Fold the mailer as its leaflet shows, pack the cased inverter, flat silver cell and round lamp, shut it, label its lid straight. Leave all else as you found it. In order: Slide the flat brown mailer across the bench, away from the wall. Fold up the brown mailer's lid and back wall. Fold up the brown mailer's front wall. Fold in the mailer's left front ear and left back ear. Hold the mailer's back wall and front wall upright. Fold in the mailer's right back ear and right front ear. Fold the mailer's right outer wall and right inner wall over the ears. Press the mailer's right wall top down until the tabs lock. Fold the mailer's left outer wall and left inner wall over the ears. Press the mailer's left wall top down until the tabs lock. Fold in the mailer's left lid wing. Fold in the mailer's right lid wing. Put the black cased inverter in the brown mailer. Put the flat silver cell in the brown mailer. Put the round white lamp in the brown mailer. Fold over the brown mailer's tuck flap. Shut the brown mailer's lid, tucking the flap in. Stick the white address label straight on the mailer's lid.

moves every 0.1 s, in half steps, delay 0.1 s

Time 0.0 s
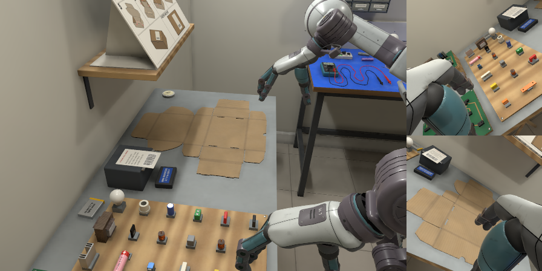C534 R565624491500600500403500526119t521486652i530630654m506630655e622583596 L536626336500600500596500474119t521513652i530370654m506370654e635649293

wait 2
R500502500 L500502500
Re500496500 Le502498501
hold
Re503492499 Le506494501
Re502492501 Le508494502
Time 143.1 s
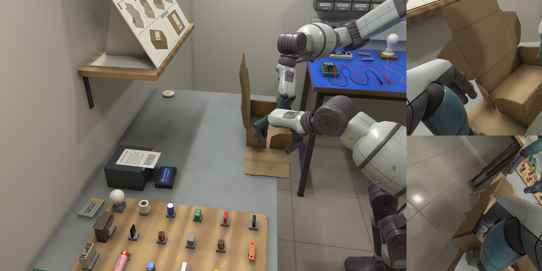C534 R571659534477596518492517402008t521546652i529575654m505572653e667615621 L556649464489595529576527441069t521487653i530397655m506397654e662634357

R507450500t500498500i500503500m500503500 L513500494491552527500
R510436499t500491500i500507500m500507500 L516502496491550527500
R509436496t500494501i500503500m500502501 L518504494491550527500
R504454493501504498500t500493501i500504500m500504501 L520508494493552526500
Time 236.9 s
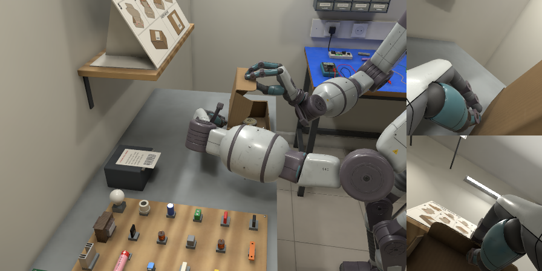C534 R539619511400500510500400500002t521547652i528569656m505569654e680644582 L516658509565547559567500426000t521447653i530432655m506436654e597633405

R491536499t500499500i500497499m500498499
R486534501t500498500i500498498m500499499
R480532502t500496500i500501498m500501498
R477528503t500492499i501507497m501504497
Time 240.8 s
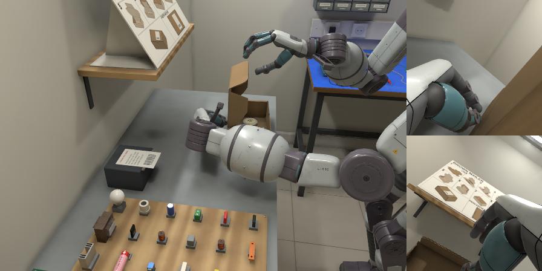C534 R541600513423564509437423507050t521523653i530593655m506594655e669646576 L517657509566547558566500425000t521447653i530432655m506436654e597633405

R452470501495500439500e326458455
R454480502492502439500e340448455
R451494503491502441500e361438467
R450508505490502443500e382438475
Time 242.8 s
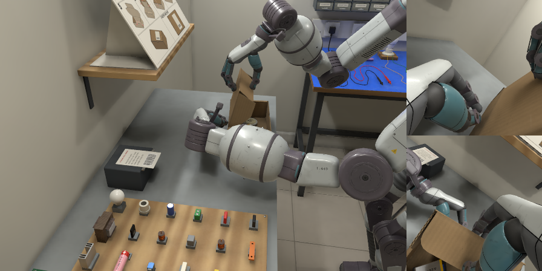C534 R533623513507600499401507512043t522527652i530589654m506592654e629634568 L517658509566547558566500425000t521447653i530432655m506436654e597633406

R504508500502500508500i500498500
Rt500503500i500497500m500498500
hold
hold
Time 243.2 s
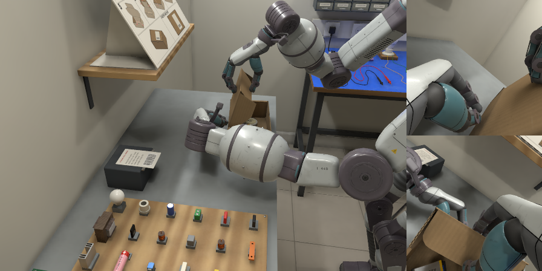C534 R534624513503600500401503512041t522528653i530589654m506590654e631635569 L517658509566547558566500425000t521447653i530432655m506436654e597633406

Rt500503500i500496500m500499500
Rt500504500m500499500
hold
Rt500505499i500496499m500498500
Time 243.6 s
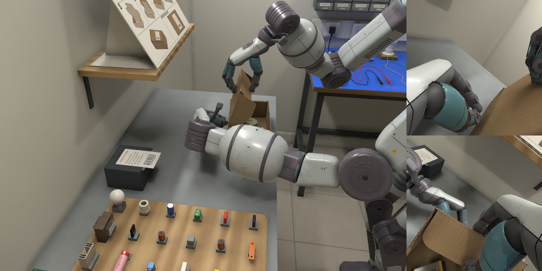C534 R534625513503600500401503512039t522529653i530587655m506589654e631635569 L517658509566547558566500425000t521447653i530432655m506436654e597633406

hold
hold
R500502500
hold
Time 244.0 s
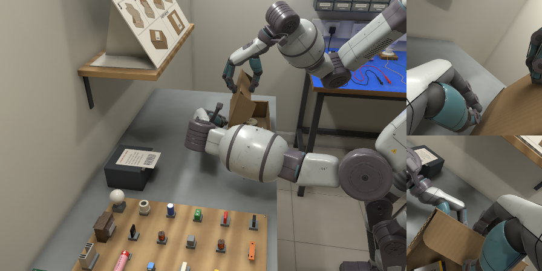C534 R534625513503600500401503512037t522530653i530587654m506588654e631635569 L516658509566547558566500425000t521447653i530432655m506436654e597633406

hold
R508504498
R518506497499500502500t500506499i500495499m500498500
R525512497501500510500t500507499i500494499
R533518496503500518500
R535522496503500523500
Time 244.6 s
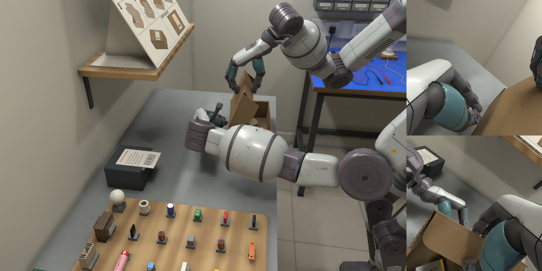C534 R536626512500600500401500512036t522531653i530586654m506588654e635637570 L516658509566547558566500425000t521447653i530432655m506436654e597633406

R535524496503500523500
R531528495503500523500
R530530497503500523500t501505499m500498499
R528532496502500524500e578514526
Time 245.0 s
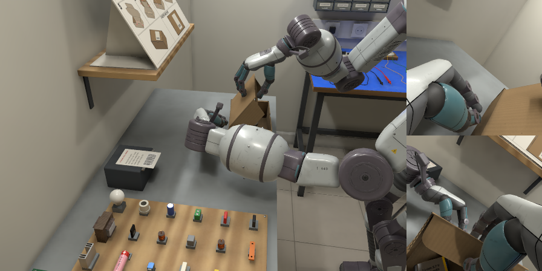C534 R542630512484599502402483512034t521532653i530585654m506587654e649641574 L517658509566547558566500425000t521447653i530432655m506436654e597633406

R528534496503500525500e579510524
R525536497504500524500m500499500
R522534495504500521500t500504499i500497500
R518526494500500507500t500501500i500499500m500499500
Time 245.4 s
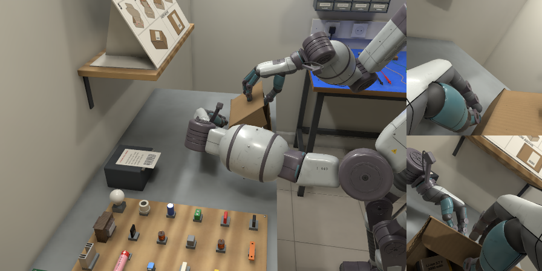C534 R547635511467594504407466512033t522532653i530585654m506587654e665644579 L517657509566547558566500425000t521447653i530432655m506436654e597633406

R514514492498498492500t500499500i500501500m500500499
R511506493496500476500m500500499
R513504494496500467500t500502500
R516502496496500465500t500503500
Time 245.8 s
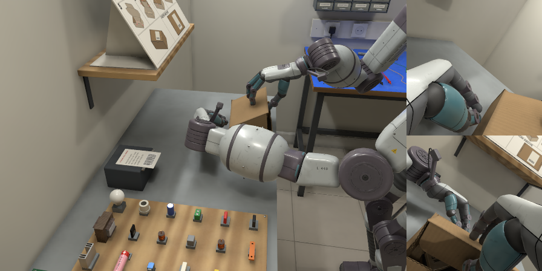C534 R551639510472596503405471512041t521528653i530587654m506590654e665645577 L516658509566547558566500425000t521447653i530432655m506436654e597633406

R518504497496500467500t500501500i500501500m500499500
R520506498496500472500t500496499i500505500m500503500
R520510498498500476500t500498500i500503500m500501500
R518514497499500478500t500495500i500505500m500504500
